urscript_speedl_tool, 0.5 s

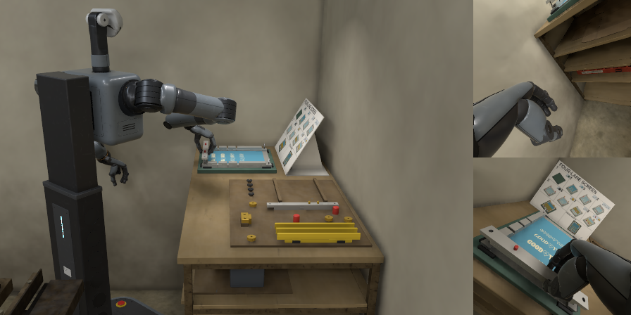R -138 646 2068, 2 100 6, 100 -2 8, 18, tips 17 30 123, 25 65 124, 6 65 124, -14 64 120. L -547 810 2083, 0 100 0, -62 1 -78, 30, tips 17 -24 124, 26 -70 125, 6 -70 125, -13 -41 66. Base. Camera 1597, 0 31 95, 100 -1 0

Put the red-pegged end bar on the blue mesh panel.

speedl(in_tool([0.000, 0.001, 0.013, 0.00, 0.00, 0.00]), a=5) # right
rq_move(246) # right
set_thumb([0.000, 0.000, 0.000]) # right
set_index([0.000, 0.000, 0.000]) # right
set_middle([0.000, 0.000, 0.000]) # right
set_ring([0.000, 0.000, 0.000]) # right
speedl(in_tool([0.000, 0.000, 0.000, 0.00, 0.00, 0.00]), a=5) # left
rq_move(175) # left
set_thumb([0.000, 0.000, 0.000]) # left
set_index([0.000, 0.000, 0.000]) # left
set_middle([0.000, 0.000, 0.000]) # left
set_ring([0.000, 0.000, 0.000]) # left
set_base([0.000, 0.000, 0.000])
